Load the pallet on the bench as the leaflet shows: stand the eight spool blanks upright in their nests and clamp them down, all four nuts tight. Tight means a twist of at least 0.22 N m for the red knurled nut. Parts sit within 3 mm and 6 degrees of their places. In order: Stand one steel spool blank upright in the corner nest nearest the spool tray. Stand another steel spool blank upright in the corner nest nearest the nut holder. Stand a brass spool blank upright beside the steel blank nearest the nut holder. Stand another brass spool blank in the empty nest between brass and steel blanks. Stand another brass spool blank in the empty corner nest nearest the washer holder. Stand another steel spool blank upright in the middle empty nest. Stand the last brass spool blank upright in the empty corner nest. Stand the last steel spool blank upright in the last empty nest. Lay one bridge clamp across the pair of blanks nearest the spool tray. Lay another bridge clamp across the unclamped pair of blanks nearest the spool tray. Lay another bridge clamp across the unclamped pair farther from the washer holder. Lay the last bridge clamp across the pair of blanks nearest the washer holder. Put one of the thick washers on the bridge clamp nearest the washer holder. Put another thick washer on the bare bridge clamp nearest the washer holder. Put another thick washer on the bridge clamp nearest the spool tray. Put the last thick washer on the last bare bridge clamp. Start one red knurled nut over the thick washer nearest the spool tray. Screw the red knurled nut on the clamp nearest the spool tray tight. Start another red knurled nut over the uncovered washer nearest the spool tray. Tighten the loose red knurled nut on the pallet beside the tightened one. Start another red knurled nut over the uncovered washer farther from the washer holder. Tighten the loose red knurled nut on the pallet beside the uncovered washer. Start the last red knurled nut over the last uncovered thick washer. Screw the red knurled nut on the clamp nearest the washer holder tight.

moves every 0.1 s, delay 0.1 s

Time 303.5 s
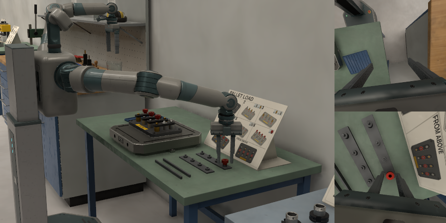C514 R560673709500600500600500497030e480583690 L414583965500600500453500588128e331522943

hold
hold
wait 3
R497487501500498500500
R495476504500495500500
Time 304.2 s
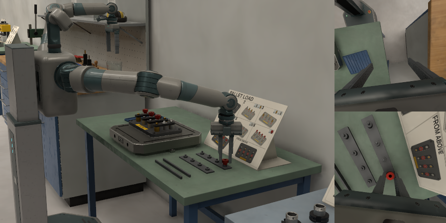C514 R560673709500600500600500497029e480583690 L414583965500600500453500588128e331522943

R487466511500488500500
R479463520500482500500
R471465527500478500500e488485486
R466467532500476500500
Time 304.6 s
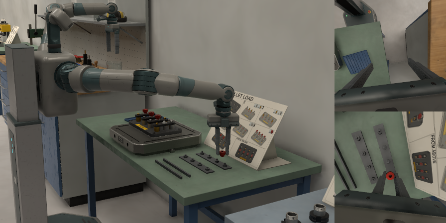C514 R556663713500600500599500511029e477581687 L414583965500600500453500588128e331522943

R463471535500476501500
R462473537500475501500
R461475538500475501500
R460476538500475501500
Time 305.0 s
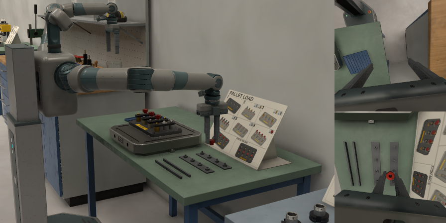C514 R545654725501600500593499537029e472577682 L414583965500600500453500588128e331522943

R460477538500475501500
R459479538500475501500
R460480539500474501500e500493501
R459481539500474501500e502490504
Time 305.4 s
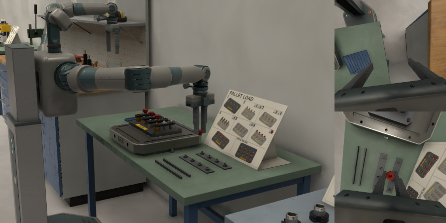C514 R533647737501600500579500561029e470576680 L414583965500600500453500588128e331522943

R459481540501475501500e503490505
R459482539501475501500e505489508
R458483539500475501500
R459484540500475501500
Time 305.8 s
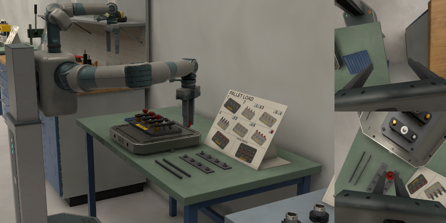C514 R521642750500600500558500581029e470573681 L414583965500600500453500588128e331522943

R459485540500475501500
R458487540501475501500
R458488540501474501500e512485520
R458492539501475500500e513485523
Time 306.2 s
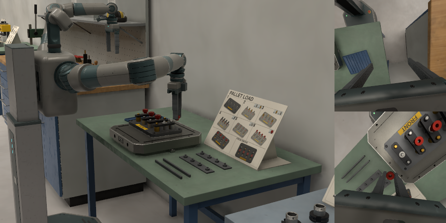C514 R508637764500600500534500594029e473570685 L414583965500600500453500588128e331522943

R461501537500476500500e514485524
R465510533500478500500
R476512523500484501500
R486509512
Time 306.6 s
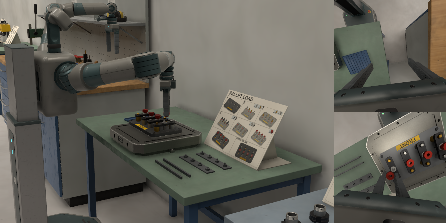C514 R496638776501600499508501600029e478565692 L413583965500600500453500588128e331522943

R494505504
hold
hold
hold
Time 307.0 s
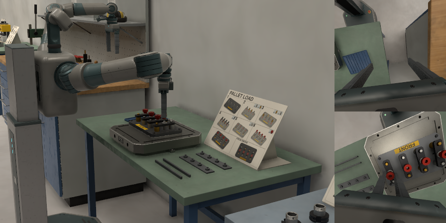C514 R494640778500600500503500600029e479565694 L413583965500600500453500588128e331522943

hold
R500501500
R501503500
R500504500
R500505499
R499505499
